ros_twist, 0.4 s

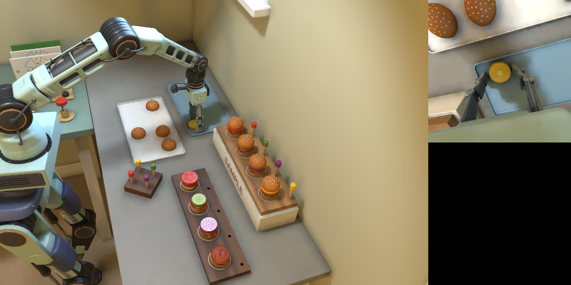R 587 270 27, 1 0 -100, -21 98 0, 66. Base. Camera 426 -918 1044, 15 71 -69, 99 -16 4

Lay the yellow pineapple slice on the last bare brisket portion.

twist: {linear: {x: 0.000, y: 0.000, z: 0.000}, angular: {x: 0.00, y: 0.00, z: 0.00}}
gripper: {position: 0.049}
cmd_vel: {linear: {x: 0.000, y: 0.000}, angular: {z: 0.000}}
